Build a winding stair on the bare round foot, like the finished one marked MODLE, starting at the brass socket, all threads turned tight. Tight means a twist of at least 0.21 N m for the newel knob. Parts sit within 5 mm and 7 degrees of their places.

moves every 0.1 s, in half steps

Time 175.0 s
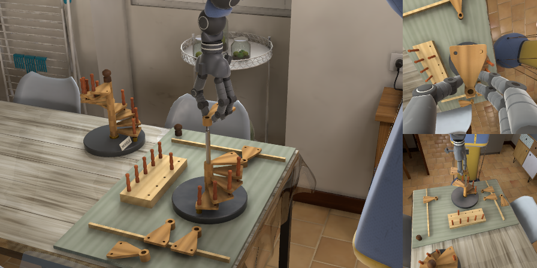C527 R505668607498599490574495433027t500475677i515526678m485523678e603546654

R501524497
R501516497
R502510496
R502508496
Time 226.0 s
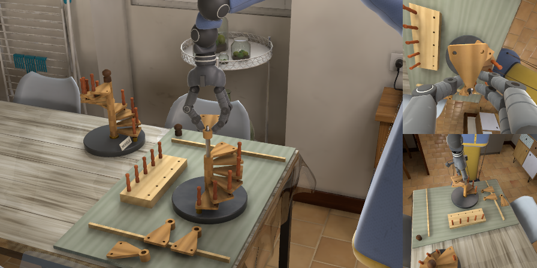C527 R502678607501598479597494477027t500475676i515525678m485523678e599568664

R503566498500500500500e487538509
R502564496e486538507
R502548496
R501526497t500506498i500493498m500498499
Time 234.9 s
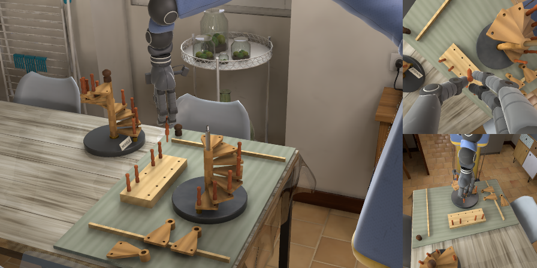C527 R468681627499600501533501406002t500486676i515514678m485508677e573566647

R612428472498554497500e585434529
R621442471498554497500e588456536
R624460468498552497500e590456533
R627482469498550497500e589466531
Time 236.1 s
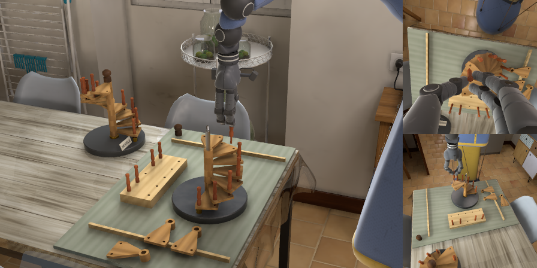C527 R517677615500600500469500405002t500486676i515514678m485508677e608556663

hold
R501498497
hold
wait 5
R501500497
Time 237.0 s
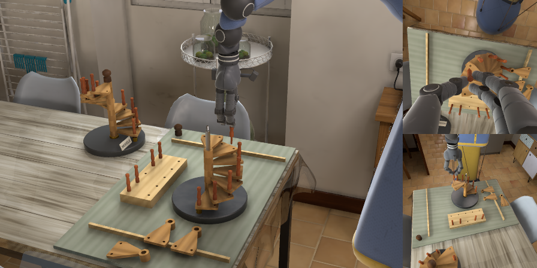C527 R517677615500600500469500405002t500486676i515514678m485508677e608556663

R502504496496500498500
R507506495493500497500
R507506495494500499500
R507508495497500499500
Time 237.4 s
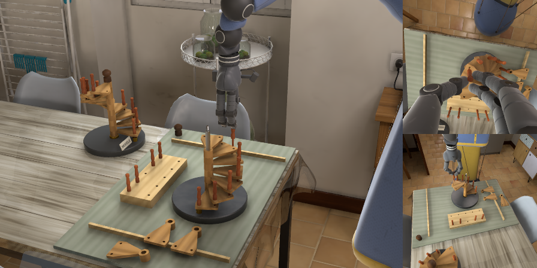C527 R518679614501600496469497405002t500486676i515514678m485508677e609558664

R504510495497500499500
R502510496
R499508498
R498508501
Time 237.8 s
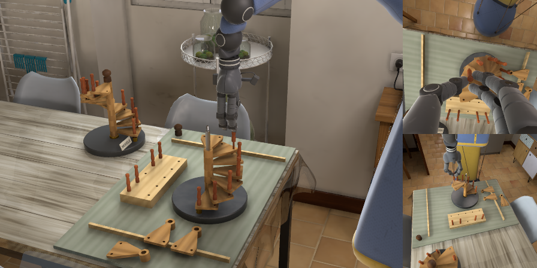C527 R518681614501600495469496405002t500486676i515514678m485508677e609560665

R497506502
R495504503t500501500i500495498
R493502505e497502499
R495502503
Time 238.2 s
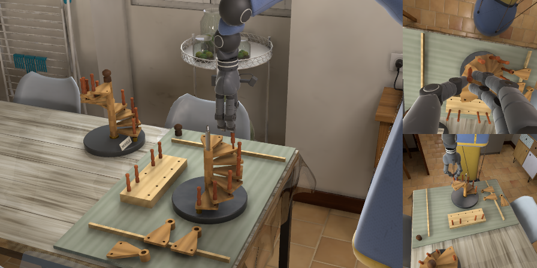C527 R517683616501600495469495405003t500485676i515513678m485508677e609561665

R498500501500500500500
hold
hold
hold
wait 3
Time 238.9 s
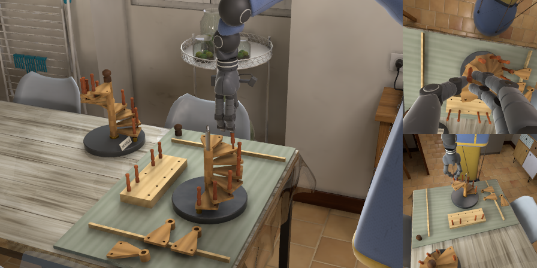C527 R517683616501600495469495405003t500485677i515513677m485508677e609561665

Rt500506498i500494498m500497499
Rt500510496i500491497m500495498
R501496497503500501500t500510496m500494498
R499496496508500504500t500509496i500489496
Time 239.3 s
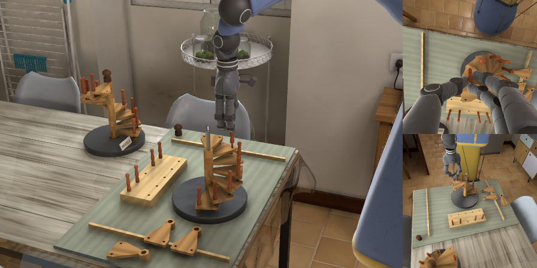C527 R517683616501600495469496405000t500488676i515514678m485504676e608560665

R500498493512500506500m500497499
R502498492513500508500t500508497i500488495
R501496494512500506500
hold
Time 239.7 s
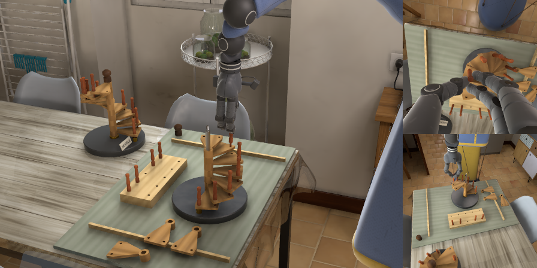C527 R517683616496600504469502405000t500488676i515513678m485503675e608558664

hold
hold
hold
R502498496
hold
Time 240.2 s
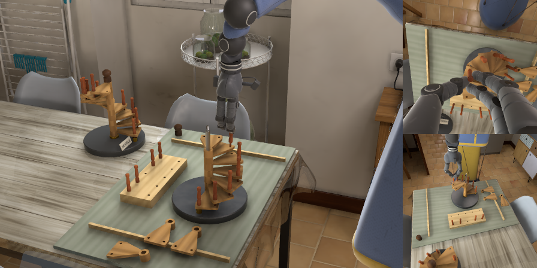C527 R517683616496600504469503405000t500488676i515513678m485503675e607558663

hold
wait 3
R499498498499500498500
R499500498494500495500
R499500498491500494500
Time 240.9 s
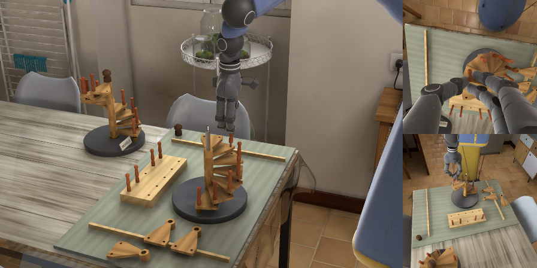C527 R517683616498600502469501405000t500488676i515513678m485503675e607559664

R500500500490500492500
R500498500491500494500
hold
hold
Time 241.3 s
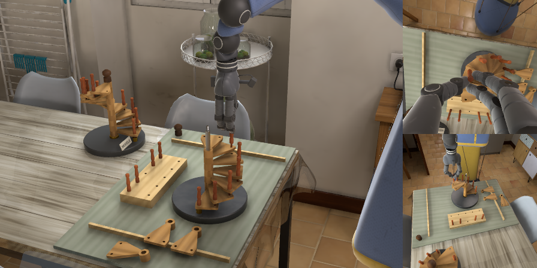C527 R517683616501600496469497405000t500488676i515513678m485503675e608561665

hold
hold
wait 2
R499500498499500498500
R497504502492500496500
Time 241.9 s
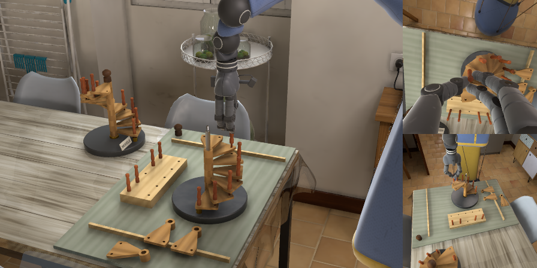C527 R517683616502600496469497405000t500488676i515513678m485503675e607561665

R498506504489500495500
R499508503e501510504
R499508498
R499508496
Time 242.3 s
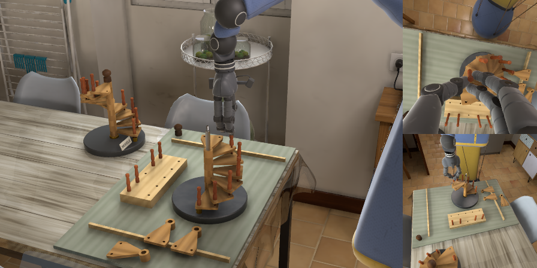C527 R516686617504600491469493405000t500488676i515513678m485503675e607563666

R501508494503500501500
R501504494505500504500
R501502494508500504500
Ri500487494
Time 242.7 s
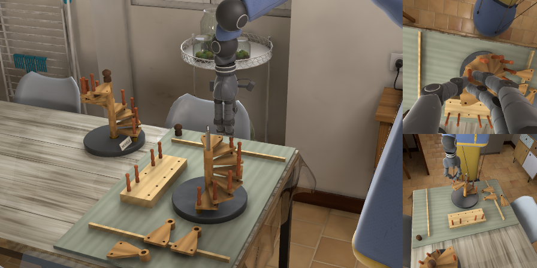C527 R516687617502600494469495405000t500488676i515513678m485503675e607563665

hold
hold
R501498497500496500500t500507498i500489496
R501498497500492500500t500503499i500495499m500499500
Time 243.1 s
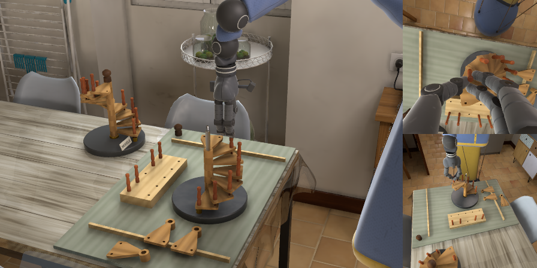C527 R516687616502600495469496405000t500488676i515513678m485503675e606563665

R499498496500490500500t500499500i500501500m500501500
R499496496500492500500t500498500i500502500m500502500
R501484497500494500500t500497500i500503500m500504500
R502470496500498500500t500496499i500503499m500505500
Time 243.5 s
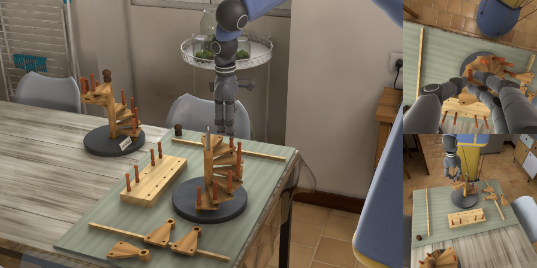C527 R516687616502600495475496403001t500486676i515516678m485504675e606562665

R501448494t500490500i500510500m500516502
R500434493t500484500i500516500m500523502e514466488
R498430480i500512500m500520502e508460483
R494438463m500513501
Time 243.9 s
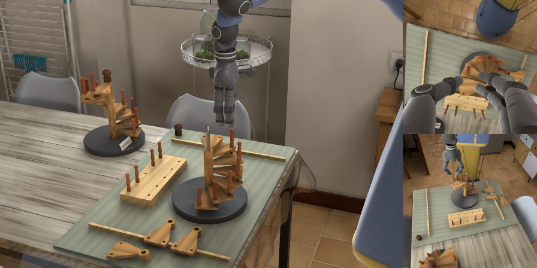C527 R516674615502600495475495403033t500471676i515529678m485525677e609555662

R487460439
R478484418
R469512398e427504465
R460532389e412514461
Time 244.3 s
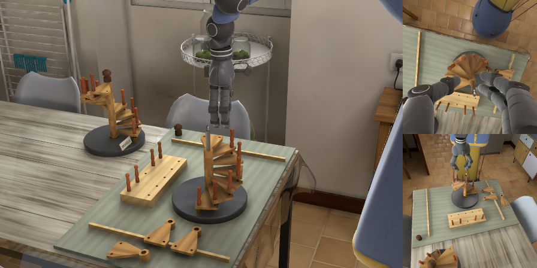C527 R512671599502600495475496403039t500469676i515531678m485530678e599552656

R455548388499496498500e400526457
R450554391497492499500e398534454
R444562398496488498500e397542449
R440562403496486498500e398548444
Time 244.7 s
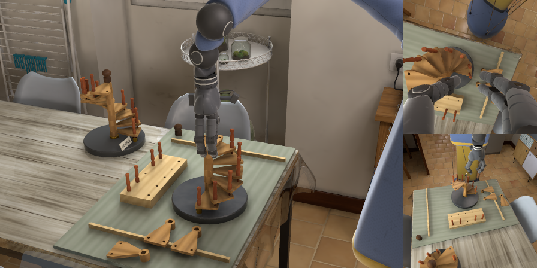C527 R502680580504600495479496402039t500469676i515531678m485530678e577558645

R437564408496484498500e399550438
R433568410498484497500e400554433
R429570415497484495500e404556428
R425572418495484496500e407560421
